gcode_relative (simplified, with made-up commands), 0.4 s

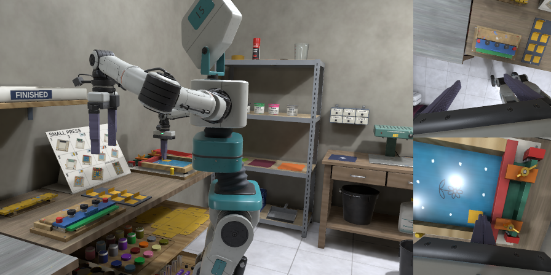R 388 -658 829, 0 0 -100, 94 -34 0, 0. L 379 331 1079, 0 0 -100, 0 -100 0, 128. Base. Camera -7 1341 1275, 7 -99 -15, -100 -7 3

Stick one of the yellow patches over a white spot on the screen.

T1 G91 G1 X-0.1 Y0.0 Z8.1
